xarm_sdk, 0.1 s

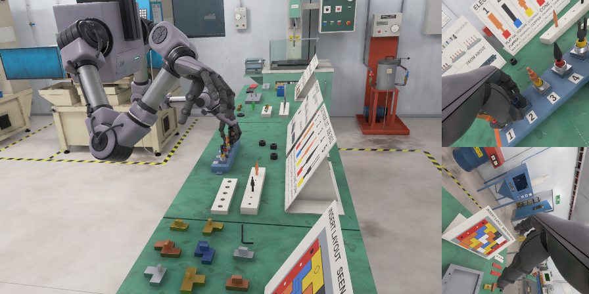R 482 -506 443, 3 -57 -82, 96 -23 19, 96, tips 15 -12 123, 26 105 124, 5 106 125, -16 106 122, -40 102 103. L 370 332 66, 0 -1 -100, -99 17 0, 34, tips 15 -24 124, 23 -73 125, 5 -72 126, -12 -42 56, -28 -40 51. Base. Camera 670 -1210 666, -20 90 -38, 98 19 -6
right.set_servo_cartesian([482.4, -505.9, 443.0, 167.0, 32.9, 69.4])
right.set_gripper_position(850)
right.move_thumb(15.0, -12.0, 123.1)
right.move_index(25.9, 105.4, 124.4)
right.move_middle(5.0, 106.2, 125.3)
right.move_ring(-16.1, 106.2, 121.7)
right.move_little(-39.7, 102.0, 103.2)
left.set_servo_cartesian([370.1, 331.9, 66.0, 179.8, -0.4, -99.6])
left.set_gripper_position(299)
left.move_thumb(15.0, -23.8, 124.1)
left.move_index(22.8, -72.7, 125.0)
left.move_middle(5.0, -72.5, 125.6)
left.move_ring(-11.7, -42.0, 56.2)
left.move_little(-27.6, -39.5, 50.8)
base.move(0.0, 0.0, 0.0)

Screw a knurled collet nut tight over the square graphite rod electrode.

right.set_servo_cartesian([482.7, -505.8, 443.1, 167.0, 32.9, 69.4])
left.set_servo_cartesian([369.8, 330.8, 66.9, 179.9, 0.1, -85.5])
left.set_gripper_position(233)
left.move_thumb(15.0, -28.3, 124.1)
left.move_index(22.7, -73.3, 125.0)
left.move_middle(5.0, -66.1, 124.7)
left.move_ring(-11.7, -40.0, 66.1)
left.move_little(-26.6, -37.6, 59.7)
base.move(0.0, -0.2, 0.0)
